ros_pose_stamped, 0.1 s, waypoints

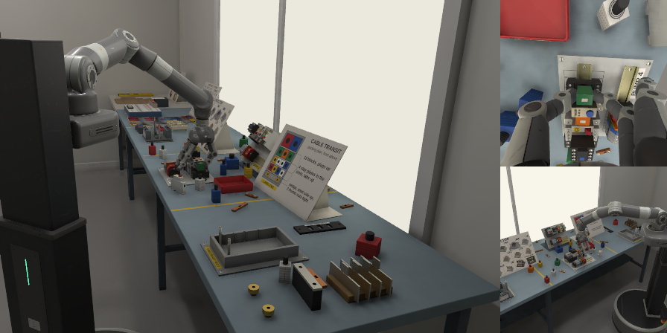R 681 -72 73, -1 3 -100, -71 70 3, 20, tips 0 -21 174, 30 103 173, 0 22 176, -30 100 175. Base. Camera -879 -976 608, 88 38 -29, 40 -92 3
pose: {position: {x: 0.6808, y: -0.0718, z: 0.0726}, orientation: {x: 0.387, y: -0.922, z: -0.015, w: 0.002}}
gripper: {position: 0.0201}
thumb: {thumb_x: 0.0000, thumb_y: -0.0212, thumb_z: 0.1735}
index: {index_x: 0.0303, index_y: 0.1031, index_z: 0.1733}
middle: {middle_x: 0.0000, middle_y: 0.0222, middle_z: 0.1763}
ring: {ring_x: -0.0303, ring_y: 0.0996, ring_z: 0.1748}
base: {forward: 0.0000, left: 0.0000, turn_left: 0.000}

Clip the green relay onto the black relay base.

pose: {position: {x: 0.6803, y: -0.0711, z: 0.0768}, orientation: {x: 0.382, y: -0.924, z: -0.012, w: 0.006}}
gripper: {position: 0.0059}
thumb: {thumb_x: 0.0000, thumb_y: 0.0099, thumb_z: 0.1582}
index: {index_x: 0.0303, index_y: 0.1082, index_z: 0.1698}
middle: {middle_x: 0.0000, middle_y: -0.0292, middle_z: 0.1457}
ring: {ring_x: -0.0303, ring_y: 0.1000, ring_z: 0.1743}
base: {forward: 0.0001, left: 0.0000, turn_left: 0.000}
